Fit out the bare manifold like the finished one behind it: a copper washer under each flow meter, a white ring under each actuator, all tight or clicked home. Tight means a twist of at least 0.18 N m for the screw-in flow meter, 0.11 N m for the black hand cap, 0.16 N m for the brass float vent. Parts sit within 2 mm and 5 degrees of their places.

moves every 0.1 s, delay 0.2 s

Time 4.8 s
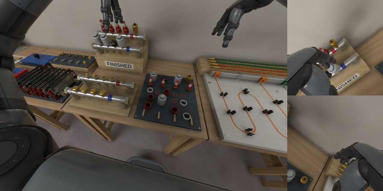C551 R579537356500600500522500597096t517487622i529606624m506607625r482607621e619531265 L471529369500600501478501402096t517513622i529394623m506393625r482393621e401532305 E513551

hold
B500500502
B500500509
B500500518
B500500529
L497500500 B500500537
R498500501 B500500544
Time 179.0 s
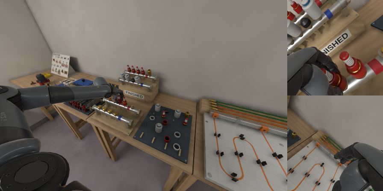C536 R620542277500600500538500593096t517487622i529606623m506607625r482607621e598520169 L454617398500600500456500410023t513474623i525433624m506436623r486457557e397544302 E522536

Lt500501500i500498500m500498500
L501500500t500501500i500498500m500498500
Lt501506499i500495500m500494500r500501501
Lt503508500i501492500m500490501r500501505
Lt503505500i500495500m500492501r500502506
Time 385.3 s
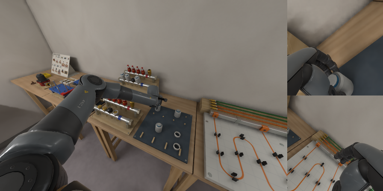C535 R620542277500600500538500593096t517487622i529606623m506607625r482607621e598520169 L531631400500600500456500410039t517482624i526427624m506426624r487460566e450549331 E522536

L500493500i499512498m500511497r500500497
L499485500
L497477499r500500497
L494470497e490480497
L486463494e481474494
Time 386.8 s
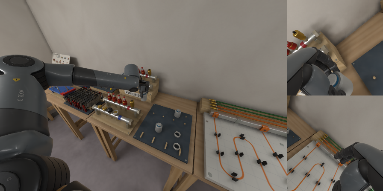C535 R620541277500600500538500593096t517487622i529606623m506607625r482607621e598521169 L499593387500600501456501410036t517480623i526427625m506427624r487458557e414527314 E522536

L450492480
L451498480
L451505480
L454513481
L461520484
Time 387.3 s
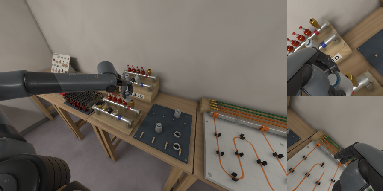C535 R620541277500600500538500593096t517487622i529606623m506607625r482607621e599520169 L473588376500600501456501410036t517480623i526427625m506427624r487458557e395529293 E522536

L473525489
L483527493
L492522497
L498516499
L499508500
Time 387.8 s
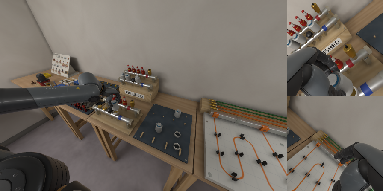C535 R620541277500600500538500593096t517487622i529606623m506607625r482607621e599521169 L454599368500600500456500410036t517480623i526427625m506427624r487458557e387533278 E522536

hold
hold
hold
L501504499t503474493i499514497m500513496
L502508498t505458483i498522493m500521492
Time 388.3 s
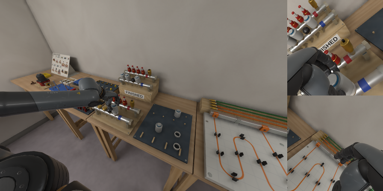C535 R620541277500600500538500593096t517487622i529606623m506607625r482607621e598520169 L454604368500600500456500410036t517480623i526427625m506427624r487458557e387533278 E522536

L501509498t507448474i498528490m500526488
L500509499i498528490
L500509500t508448473i498530490m500528488r500499499
L500509500
L500513500
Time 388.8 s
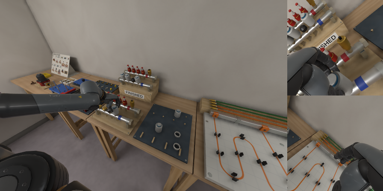C535 R620541277500600500538500593096t517487622i529606623m506607625r482607621e598521169 L454608367500600500456500410034t515478623i526428624m506427624r487458557e388533279 E522536

L499517500
L499520500
L498524500
L498524500
L498523501
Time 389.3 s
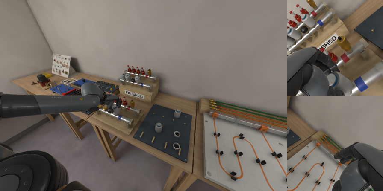C535 R620542277500600501538499593096t517487622i529606623m506607625r482607621e598521171 L454609369500600503456503410034t514479623i526428624m506427624r486457556e388533282 E522536

hold
hold
L498515501
L498508501
L498504501
L499501500
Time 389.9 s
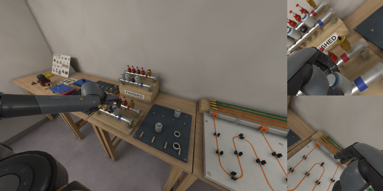C535 R620542277500600501538500593096t517487622i529606623m506607625r482607621e598521170 L454608369500600502456502410034t514479623i526429624m506428624r486457556e388533281 E522536

L499500500
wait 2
L500501500t504470491i499514496m500514495
Lt500501500i500501500m500501500
Li500499500m500499500
Lt500501500i500499500m500499500
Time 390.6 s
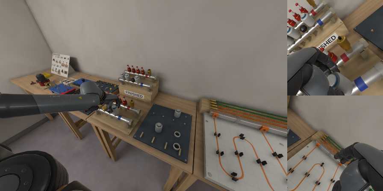C535 R620541277500600500538500593096t517487622i529606623m506607625r482607621e598520169 L454608367500600501456501410035t514480623i526429624m506428624r486457556e388533279 E522536

L500500500t500501500i500498500m500498500
Lt500501500i500498500m500498500
Lt501508500i501492500m500492500r500502504
Lt502505500r500503506
Lt502502500i500496500m500496500r500503507
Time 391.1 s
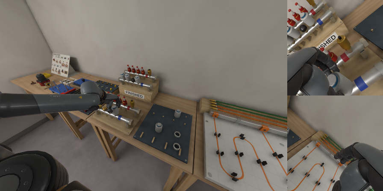C535 R620541277500600500538500593096t517487622i529606623m506607625r482607621e598521169 L454608367500600500456500410042t514483623i526425625m506424624r486457556e388533279 E522536

L501500499t502496500i500502500m500503500r500501507
L505498498t502488499i500506499m500505499r500500504
L511497497t501497500i500502500m500501500r500499503
L520497495t501492500i500504500m500504500r500499500
L527499494t500503501i500499501m500500501r500500501
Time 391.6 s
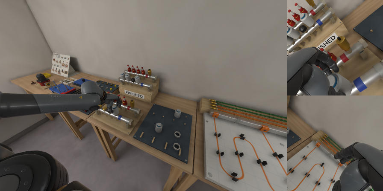C535 R620541277500600500538500593096t517487622i529606623m506607625r482607621e599520169 L456608367500600500456500410042t517482623i526424624m506422624r487460566e388533279 E522536

L535501492
L542501490i500498500
L546502488
L548504487e520496533
L549505487e525495536
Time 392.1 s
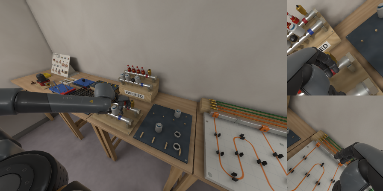C535 R620541277500600500538500593096t517487622i529606623m506607625r482607621e598520169 L474607362500600500456500410044t517484624i526423625m506423625r487460567e391532288 E522536

L550503488
L550505487
L549506487
L549506487e538500532
L549506487500500500500e543500530
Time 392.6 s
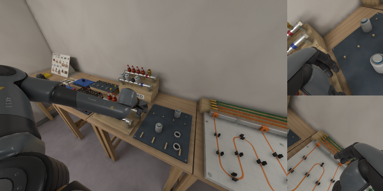C535 R620542277500600500538500593096t517487622i529606623m506607625r482607621e598520169 L501610355500600500456500410045t517484624i526423625m506423625r487460567e405532308 E522536

L549506487e546502527
L550506487e547504524
L550507487e548505520
L549508487e549507516
L546507488e547507511
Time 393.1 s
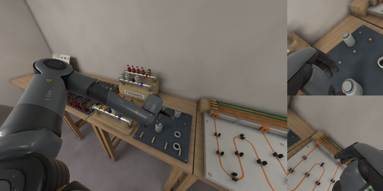C535 R620541277500600500538500593096t517487622i529606623m506607625r482607621e598521169 L529614348499600500456499410045t517484624i526423625m506423625r487460567e429532324 E522536

L542508488
L536508490
L528507492
L519507495
L513506497
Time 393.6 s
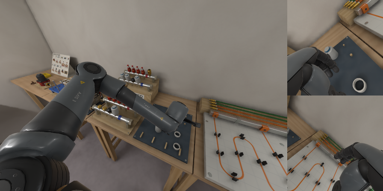C535 R620541277500600500538500593096t517487622i529606623m506607625r482607621e598520169 L552618342499600500456499410045t517484624i526423625m506422625r487460567e454537330 E522536

L506503499
L501501499
hold
hold
L499504500
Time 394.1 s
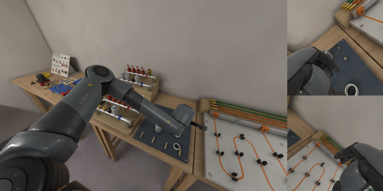C535 R620541277500600500538500593096t517487622i529606623m506607625r482607621e598520169 L557620341500600500456500410045t517484624i526423625m506423625r487460567e461539330 E522536

L500509500
L500514500e503506501
L500517500e503507501
L499521500e504511501
L499524500e504514501
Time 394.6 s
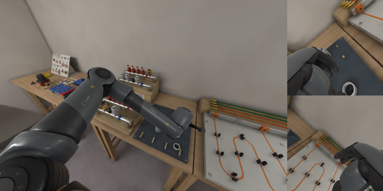C535 R620542277500600500538500593096t517487622i529606623m506607625r482607621e598521169 L557625341500600500456500410045t517484624i526423625m506422625r487460567e461542331 E522536

L500522500e503514501
L500519500e505511500
L500514500
L499511499
hold
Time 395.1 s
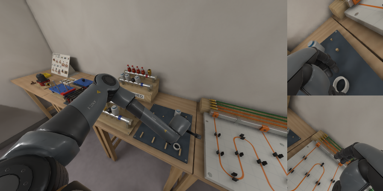C535 R620541277500600500538500593096t517487622i529606623m506607625r482607621e598521169 L557636341500600500456500410045t517484624i526423625m506422625r487460567e464548331 E522536

L500501500
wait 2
L500500500t500494500i500505500m500505500
L500499500
Lt500494500m500505500
Lt500495500i500505500m500505500
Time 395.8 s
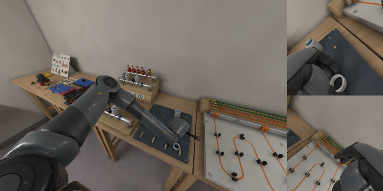C535 R620541277500600500538500593096t517487622i529606623m506607625r482607621e598520169 L556638341500600500456500410043t517483624i526424625m506423625r487460567e464550331 E522536

Lt500495500m500505500
Lt500500499i500505500m500505500
Lt500495499i500501500m500501499r500500499
Lt501489497i500503499m500503498r500500497
Lt501483497i500504499m500505498
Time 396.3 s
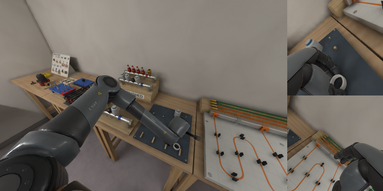C535 R620541277500600500538500593096t517487622i529606623m506607625r482607621e598520169 L556638341500600500456500410032t517478624i526430625m506430625r487460567e464550331 E522536

Li500506498m500506498r500500497
L500499500t501486497i499507498m500507498r500500497
L499493500r500500497
L497486501r500500497
L490480503r500500497
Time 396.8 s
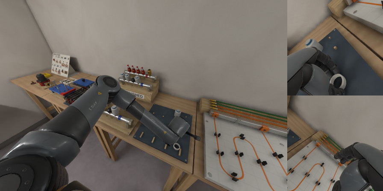C535 R620541277500600500538500593096t517487622i529606623m506607625r482607621e598520169 L556638341500600500456500410029t517475624i526429624m506430624r487460563e464549331 E522536

L481476506
L470474509r500499497e468477498
L461473512
L456474513
L453475514r500499499
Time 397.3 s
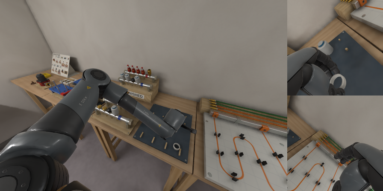C535 R620541277500600500538500593096t517487622i529606623m506607625r482607621e598521169 L548627343500600500456500410029t517475624i526429624m506430624r487460559e454541331 E522536

L452478515e450483483
L451479515e450483478
L451480515e452489475
L451481515e454491471
L450482515e456492467
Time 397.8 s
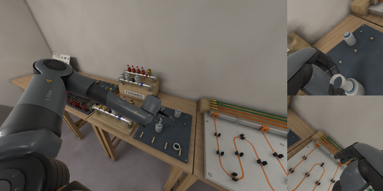C535 R620541277500600500538500593096t517487622i529606623m506607625r482607621e598521169 L522613351500600500456500410029t517475624i526429624m506430624r487458557e426532322 E522536

L450483515
L450485515
L449485516
L449486516
L449487516
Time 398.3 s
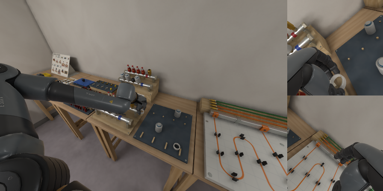C535 R620541277500600500538500593096t517487622i529606623m506607625r482607621e598521169 L495604359500600500456500410029t517475624i526429624m506430624r487458557e403529304 E522536

L448489516500500500500
L448491516
L448493516
L448495516
L448499516
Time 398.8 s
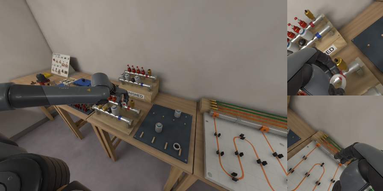C535 R620541277500600500538500593096t517487622i529606623m506607625r482607621e598521169 L466597368501600500456500410029t517475624i526429624m506430624r487458557e390532285 E522536

L449504516e495506488
L454512514
L462519512
L474526507
L488527504
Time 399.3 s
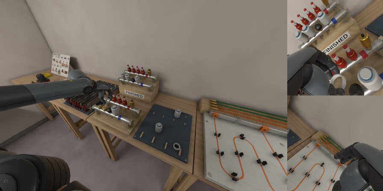C535 R620541277500600500538500593096t517487622i529606623m506607625r482607621e599521169 L439598377501600500456500410029t517475624i526429624m506430624r487458557e387534276 E522536

L495524501
L499517500
L500509499
hold
hold
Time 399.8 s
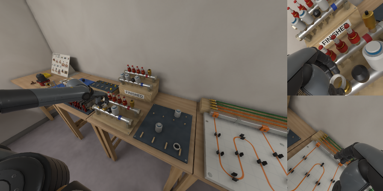C535 R620541277500600500538500593096t517487622i529606623m506607625r482607621e598520169 L431611379500600500456500410029t517475624i526429624m506430624r487458557e387534279 E522536

hold
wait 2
L501500501
hold
hold
L500499500
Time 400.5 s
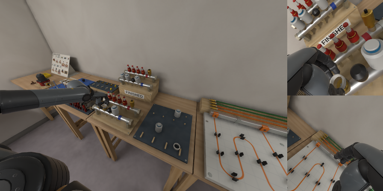C535 R620541277500600500538500593096t517487622i529606623m506607625r482607621e598521169 L431612379500600500456500410029t517475624i526429624m506430624r487458557e388534279 E522536

hold
L500500500
L500502499
L499503497
L499504498
L500505499
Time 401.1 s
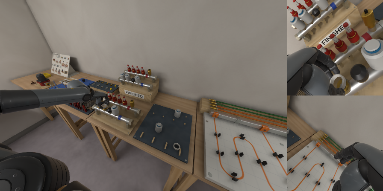C535 R620541277500600500538500593096t517487622i529606623m506607625r482607621e598521169 L431612379500600500456500410029t517475624i526429624m506430624r487458557e388534279 E522536

L500505500
L500505500
L500505500
L500505500
hold
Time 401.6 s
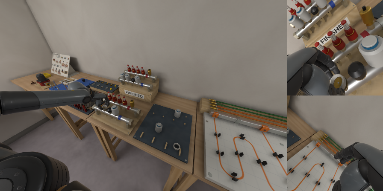C535 R620541277500600500538500593096t517487622i529606623m506607625r482607621e598520169 L431615378500600500456500410029t517475624i526429624m506430624r487458557e388534280 E522536

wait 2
Lt501489497i500505499m500505498r500499500
L500500500t500496500i500502500m500502500r500499500
Lt500501500i500499500m500499500r500501500
Lt500501500i500499500m500499500r500501500
Lt500501500i500498500m500498500
Lt500502500i500498500m500498500
